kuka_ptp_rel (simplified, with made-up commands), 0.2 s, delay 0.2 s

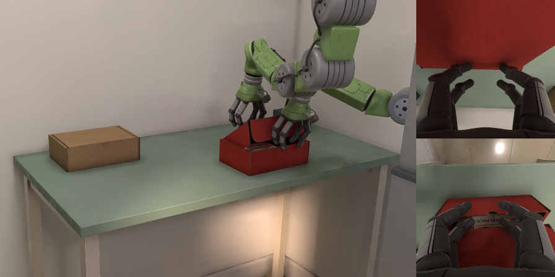R joints -28 -14 41 83 136 121 75, 459 -9 96, 21 5 -98, -2 100 5, 46, tips 18 -32 147, 18 31 147, -18 32 147, -18 -30 147. L joints -17 16 42 45 34 -112 -35, 617 48 126, 18 0 -98, -2 100 -1, 47, tips 19 32 147, 18 -32 147, -18 -31 146, -18 31 147. Torso joints 784. Base. Camera -843 1159 634, 80 -53 -30, -54 -84 3

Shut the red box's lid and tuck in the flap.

R: PTP_REL {A1 0.00, A2 -0.21, A3 0.30, A4 -0.02, A5 -0.15, A6 0.46, A7 -0.98}
R: GRIP(46.6)
R: SET_middle({middle_x 0.0, middle_y -1.4, middle_z -1.0})
L: PTP_REL {A1 -0.24, A2 -0.88, A3 0.39, A4 0.51, A5 -0.21, A6 -0.04, A7 0.60}
L: GRIP(46.0)
L: SET_index({index_x 0.0, index_y 2.1, index_z -0.5})
